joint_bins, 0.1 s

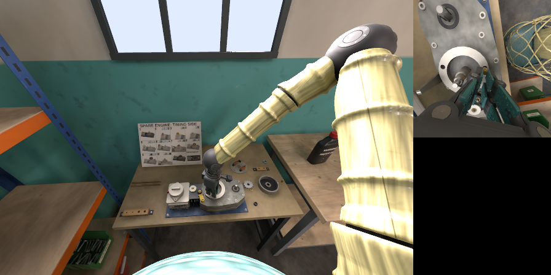R joints 126 21 38 132 -84 -41 33, 511 -61 942, 1 1 -100, -86 51 0, 9. Torso joints 712. Camera 137 -7 1574, 79 -6 -61, -7 -100 0

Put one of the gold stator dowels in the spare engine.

127 127 127 128 127 129 129 1 128
